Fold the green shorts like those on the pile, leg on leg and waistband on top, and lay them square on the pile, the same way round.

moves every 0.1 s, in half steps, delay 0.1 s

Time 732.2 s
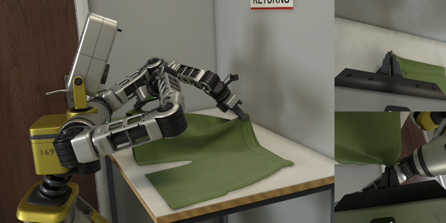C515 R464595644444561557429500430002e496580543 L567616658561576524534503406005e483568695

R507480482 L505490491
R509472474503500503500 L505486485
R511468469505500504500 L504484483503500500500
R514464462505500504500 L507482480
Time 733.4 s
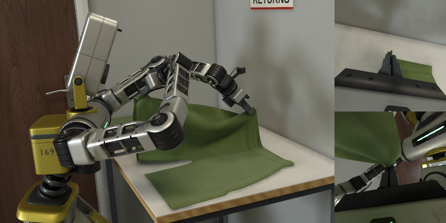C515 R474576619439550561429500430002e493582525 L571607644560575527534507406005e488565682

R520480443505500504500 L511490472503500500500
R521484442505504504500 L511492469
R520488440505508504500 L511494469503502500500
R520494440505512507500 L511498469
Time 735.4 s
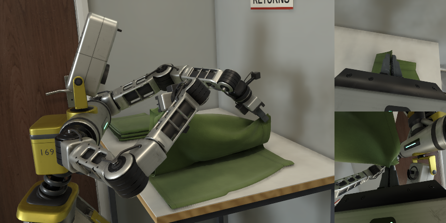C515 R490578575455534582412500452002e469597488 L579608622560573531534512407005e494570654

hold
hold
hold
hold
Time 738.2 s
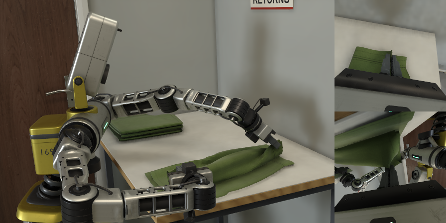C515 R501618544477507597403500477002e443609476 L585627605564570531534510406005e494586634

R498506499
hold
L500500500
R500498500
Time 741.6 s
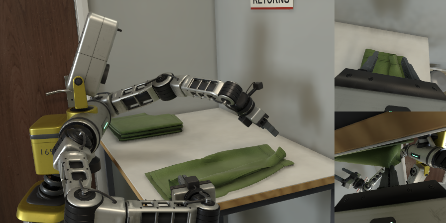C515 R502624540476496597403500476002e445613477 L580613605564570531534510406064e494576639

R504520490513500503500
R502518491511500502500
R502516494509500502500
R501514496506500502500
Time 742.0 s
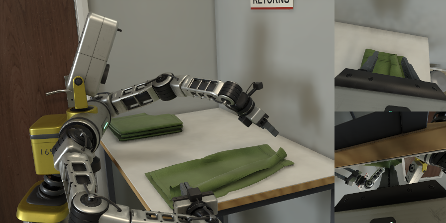C515 R503629538476486596403500476002e447617479 L580613605564570531534510406064e494576639

hold
hold
hold
R500500500500500500514
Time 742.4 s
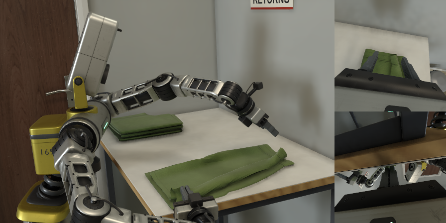C515 R503630537476483596403500476002e447618480 L580613605564570531534510406064e494576639

hold
hold
hold
R501500498500500500508
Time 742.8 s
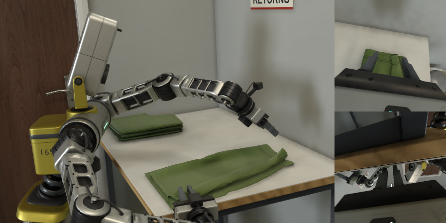C515 R503630537476483596403500476016e447618480 L580613605564570531534510406064e494576639

R502500494
R505500488500500500506
R506500484
R508498478500500500506
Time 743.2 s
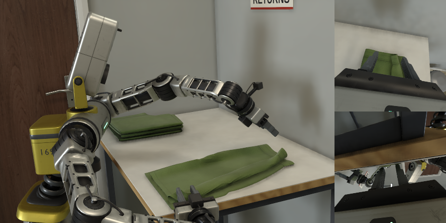C515 R503630536477483596403500476030e448618480 L580613605564570531534510406064e494576639

R509496471
R512494465500500500506
R514488462
R514482465500500500506
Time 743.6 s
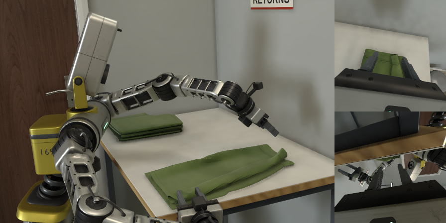C515 R505630530477483596403500476042e449619480 L580613605564570531534510406064e494576639

R512478471
R513474479500500500506
R510474488
R508478494
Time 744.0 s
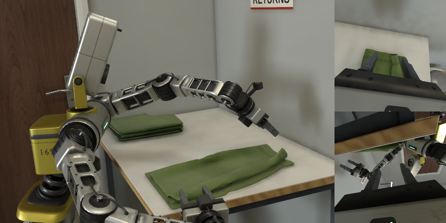C515 R509624523477483596403500476054e452618481 L580613605564570531534510406064e494576639

hold
hold
hold
hold
R501494508491498495504 L500502500
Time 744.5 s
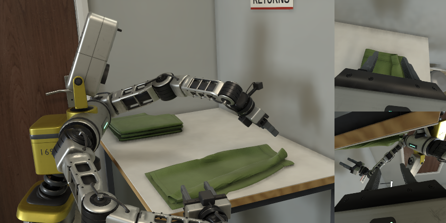C515 R510622523477483596403500476054e453617481 L580613605564570531534510406064e494576639

R500488518484496491507 L500504503
R500484521478496489500 L500504506500502500500
R500488521475496489504 L500506506
R502488523475496489500 L499506504500502500500
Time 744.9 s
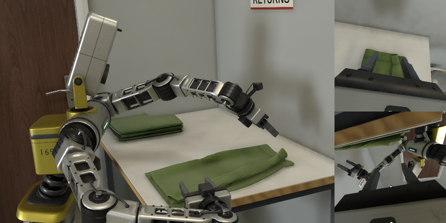C515 R510620526474494596403502474061e453615481 L580614606564570531533510406064e494576640

R502490523475496489503e505478497 L500508506
R502490523474496488500e505474497 L501508508500502500500
R502490523472496486504 L501510508
R500492524472496486500 L501510508500502500500
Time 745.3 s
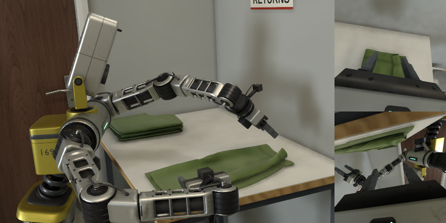C515 R510618531471518594405506470072e454609480 L580615607565570530532510406064e495576644

R500494524472496486503 L501512508500504500500
R500496524471496488500 L501512508
R500498524471494488504 L499512510499502502500
R500500524469494487500 L499514510499504502500
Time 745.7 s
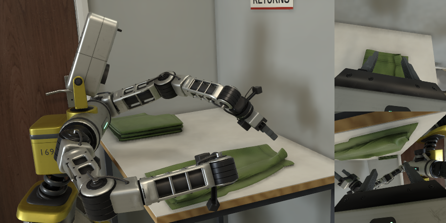C515 R510617536471541586407508465079e456606481 L580618609565570528530510405064e495576647

R500500524471494485503 L499514510
R499502523471496485500 L501512511498502499500
R497504521469496487504 L501514508500504500500
R497504521469494487500 L501514511500504500500
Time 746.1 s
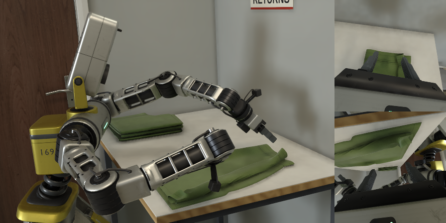C515 R510617541473562574409509459086e459603482 L580621612566571526528510404064e496576651

R499506523471494488503 L499514510
R498508524472496486500 L499514510499502502500e500496513
R496510523472496486504 L501514511499504502500
R497512521472494486500 L501512511
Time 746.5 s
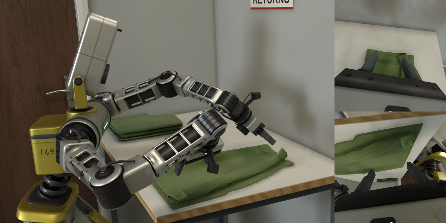C515 R509618546477577559412509454089e462601483 L580624613566571525526509404064e496576653

R499516520472494489503 L499512510500502500500
R497516521474496488500 L501512508500504500500
R497516521474496488504 L501512508
R499518520474496488500 L501510508500502500500
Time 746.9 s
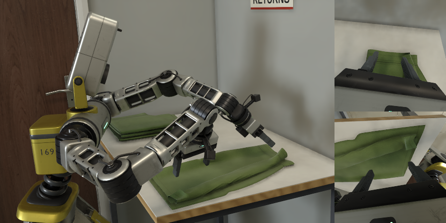C515 R509621551483590541414507449096e466599486 L580626616567571523523509403064e496576657

R497522519475496489503 L501510508500502500500
R497522519475496489500 L499510507
R497522519477496490504e523484520 L500508506500502500500
R497520519478496489500e523490520 L500508506
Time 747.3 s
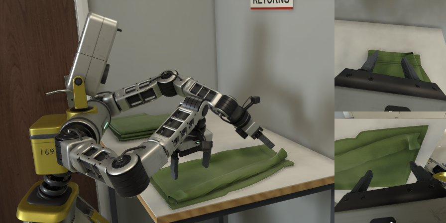C515 R508626555491598520417504445107e472596491 L580629617567571522522509403064e497577659

R496520517478496489503e523496520 L500506506500502500500
R497522516479496490500e524496524 L500504503
R497520513481496491500e521496521 L500504503
R498512509488498495500e514494515
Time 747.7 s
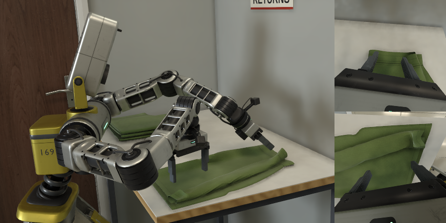C515 R507630559498600505418501443110e476596494 L580630618567571521521509403064e497577660

Re505500504
hold
hold
R500514497 L500512497
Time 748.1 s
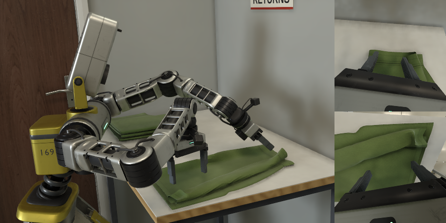C515 R507632560500600500419500442110e478595496 L580630619567571521521509403064e497577660

R501526496 L500522497
R501528496 L503524497
R501522496 L501518498
R501518496 L501514498
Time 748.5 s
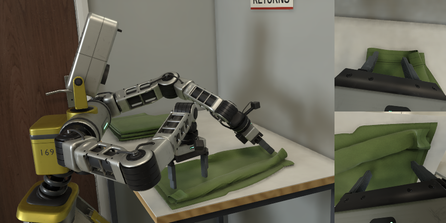C515 R507636559500600500419500442110e477597495 L580634618567571521521509403064e497579660

R503510497 L500510497499500502504
R507504492 L502504494
R512502484 L502500489500500500505
R513500479 L502498486
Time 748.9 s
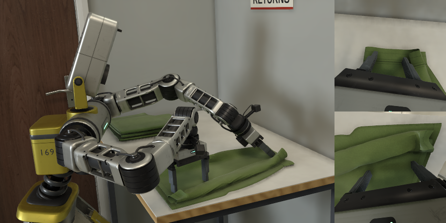C515 R508639558500600500419500442110e476599495 L581636618567572521521509403068e498580659

R514498481 L503498487500500500504
R514498481 L503500487
R514500481 L503500487500502500504
R514500481 L502498486
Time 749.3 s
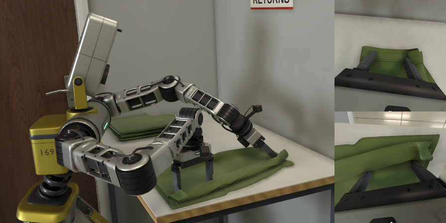C515 R511638554500600500419500442110e475599493 L581636615567572521521509403077e498581656

R514500481 L503498487498500499504
R514500481 L503500487
R513500479 L503500487500500500504
R513500479 L503500484
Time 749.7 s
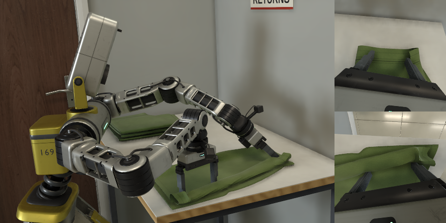C515 R514638549500600500419500442110e473599492 L582635612567571520520508402085e498582653

R514500481 L503498487500500500505
R514498481 L503498487
R514498481 L503498487500500500504
R514496481 L503498487
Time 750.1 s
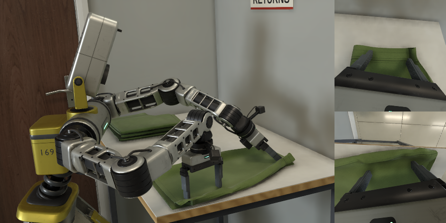C515 R517638545500600500419500442110e472599491 L583635609567571520520509402094e498583650

R514496481 L503498487500500500504
R514496481 L503498487
R514498481 L503498487500500500504
R514498481 L503496487
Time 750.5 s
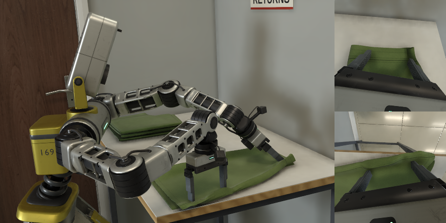C515 R520638541500600500419500442110e471599490 L583635606567571520520509402102e497584646

R514498481 L503496487500500500504
R514496481 L503496487
R513498482 L503498487
R508498488 L502498491
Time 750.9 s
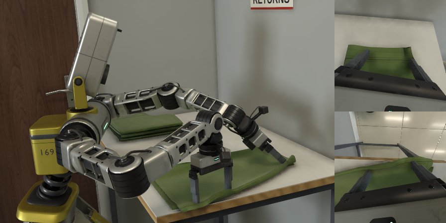C515 R523637537500600500419500442110e471599490 L584634603567572520520509402110e497586643

hold
hold
hold
R500496500 L497488500500502500500
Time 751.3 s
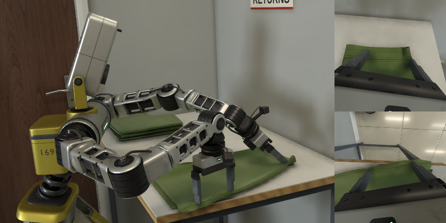C515 R524637535500600500419500442110e471598490 L584634602567572520520509402110e497586641

R500490500 L493476499502504501500
R502484501 L491470498503506503500
R503484500 L490472496502506504500
R501484498 L486476498502510507500
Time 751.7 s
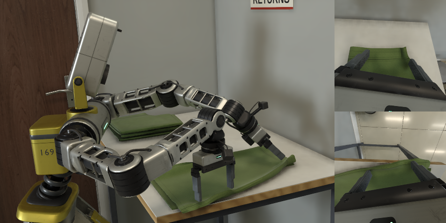C515 R525634535500600500419500442110e471598490 L583629601567572519517510402110e496583643

R500482500 L481480497503514508500
R502482501 L476486498505520512500
R503484500e505488504 L469486499507524514500
R503486500e500482503 L462488501505526515500
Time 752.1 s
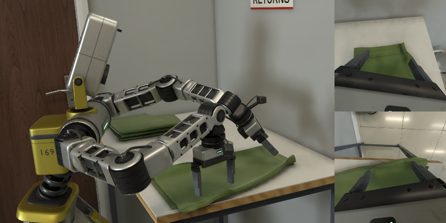C515 R525630535500600500419500442110e472596490 L577624601562577512501515401110e496577649

R503486500500500500496e500482503 L458488503507528517500e496476539
R504486498500502500500 L452490503508528518500
R506486500500504500496 L446486504507528517500
R507492501500506500500 L441496504507528519500
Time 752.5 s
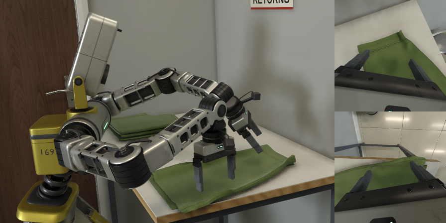C515 R526628535500600500418500443102e472593491 L568622601555583505481518404110e495573656

R509490502500508500496e503484505 L442492503508528518500
R510490504500508500500e505484507 L441494501508530518500
R513488503500508500496 L440494499506530518500
R515490505500508500500 L441496494506528518500
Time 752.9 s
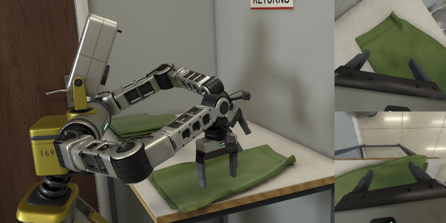C515 R528625536500600500415500448094e474591493 L554620602543590498455519413110e494570665

R516490503500508500496 L443500490508528518500
R517492504500508500500 L445502487508528518500
R519492506500508500496e512486513 L448504484507526517500
R522492506498506499500 L448508484507524514500
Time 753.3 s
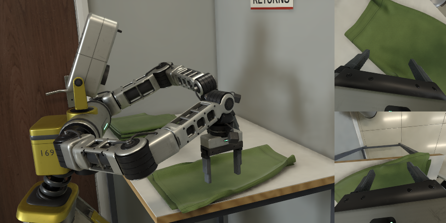C515 R531624536500600500412500453086e476590495 L543620599532595495438517424110e493570666

R523492507498506499496 L448510481507522514500
R523494507500508500500 L448514484505522515500
R524494505500508500496 L448516484505522515500
R523496507500506500500e511486518 L448518484505522512500
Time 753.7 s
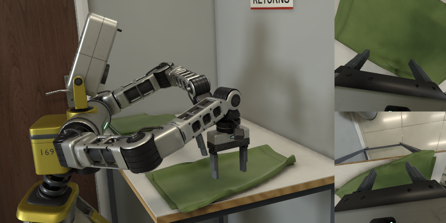C515 R536622538500600500409500458078e479587498 L532623596521598495424513436110e494570666

R523496507500506500496e511488518 L448520481505522512500
R523496507501506498500 L449520482505522512500
R525498508501506498496 L448522484507520514500
R523498507500506500500 L449524485505520512500
